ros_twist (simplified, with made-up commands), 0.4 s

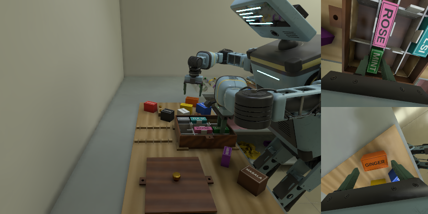R 388 -404 97, 0 0 -100, -93 37 0, 92. L 335 21 68, -1 0 -100, -1 -100 0, 35. Base. Camera 663 809 511, -5 -92 -39, -100 5 2

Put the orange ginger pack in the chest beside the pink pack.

right_twist: {linear: {x: -0.005, y: -0.002, z: -0.045}, angular: {x: 0.00, y: 0.00, z: -0.02}}
right_gripper: {position: 0.092}
left_twist: {linear: {x: 0.000, y: 0.000, z: 0.053}, angular: {x: 0.00, y: 0.00, z: 0.00}}
left_gripper: {position: 0.035}
cmd_vel: {linear: {x: 0.000, y: 0.000}, angular: {z: 0.000}}
